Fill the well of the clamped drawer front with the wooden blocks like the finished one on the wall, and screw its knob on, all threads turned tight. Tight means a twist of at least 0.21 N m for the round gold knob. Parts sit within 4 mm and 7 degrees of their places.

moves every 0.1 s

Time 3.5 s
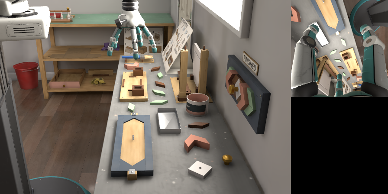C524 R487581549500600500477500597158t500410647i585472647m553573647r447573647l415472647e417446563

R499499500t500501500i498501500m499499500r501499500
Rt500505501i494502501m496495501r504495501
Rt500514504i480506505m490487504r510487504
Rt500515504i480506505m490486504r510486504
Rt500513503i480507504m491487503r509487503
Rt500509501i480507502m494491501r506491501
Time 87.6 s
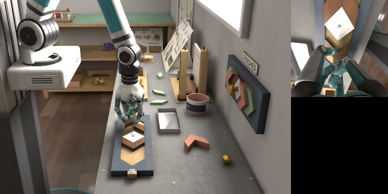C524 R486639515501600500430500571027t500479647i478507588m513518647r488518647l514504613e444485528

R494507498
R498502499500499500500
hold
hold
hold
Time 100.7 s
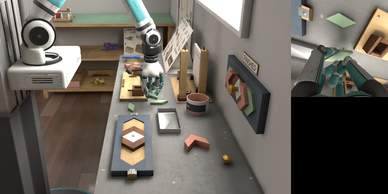C524 R506638570500600500557500582028t500479647i479507587m513518647r487518647l514505613e452491556

R482499440499506500500
R482499439499506500500
R483499439499506500500
R483500441499507500500
R485500446500506500500
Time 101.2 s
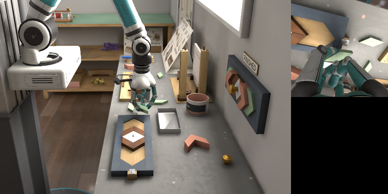C524 R498638541500600500566499575028t500479647i479507587m513518647r487518647l514505613e448486541

R487501453500505500500
R491505468499503500500
R495509483499502500500
R498507493
hold
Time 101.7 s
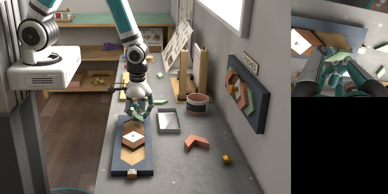C524 R494641526500600501570499571028t500479647i479507587m513518647r487518647l514505613e449487534

R500499500499500500500
hold
hold
hold
R499499499
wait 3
R499500500
R498501500500501500500
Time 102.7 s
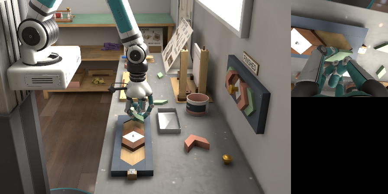C524 R494641526500600500570500572028t500479647i479507587m513518647r487518647l514505613e449487534

R498504499
R499506499
R500507499
R499506500
R499503501
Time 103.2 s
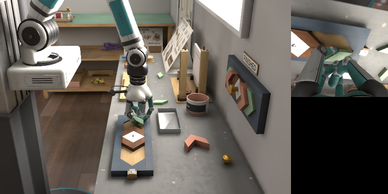C524 R494644526500600500571500571028t500479647i479507587m513518647r487518647l514505613e452489533

R501500502
R501500502
hold
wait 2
Rt500497500i501500504m501502500r499502500
hold
